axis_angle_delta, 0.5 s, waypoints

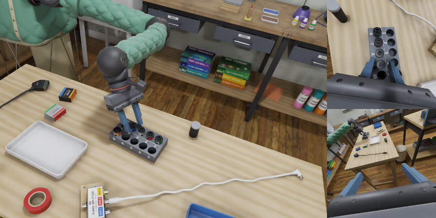R 781 -39 217, 12 87 -47, 99 -16 -5, 110. L 680 827 53, 27 40 -88, 83 -57 -1, 39. Camera 1187 972 634, -72 -8 -69, -20 97 10

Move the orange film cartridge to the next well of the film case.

right position: 0.0 0.0 0.0; rotation: 0.67 -0.74 -0.03 0.1
left position: 0.3 -0.4 2.1; rotation: 0.48 -0.84 0.27 0.1
